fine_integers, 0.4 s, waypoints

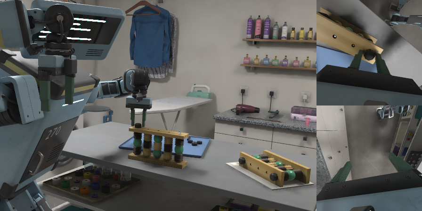R 308 -379 1193, 0 0 -100, 0 100 0, 110. L 324 326 1003, 0 -1 -100, -100 -6 0, 39. Base. Camera 754 -1200 1338, -21 96 -15, 97 22 4
30786,-37938,119322,2,-31402,-12,11000,32386,32646,100334,22817,-21516,77,3860,0,0,0

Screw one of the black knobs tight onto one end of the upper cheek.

30762,-37919,119334,1,-31402,-13,11000,32380,32657,100345,22818,-21497,63,1676,18,-5,0
